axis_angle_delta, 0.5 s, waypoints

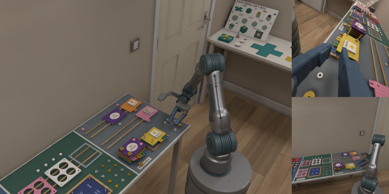R 337 -172 884, 24 87 -44, 97 -20 14, 23. Base. Camera 90 1227 2148, 22 -76 -61, -95 -31 4

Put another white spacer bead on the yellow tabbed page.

position: -2.4 -2.1 -5.0; rotation: 0.13 0.48 -0.87 1.1
base: 0.0 0.0 0.0
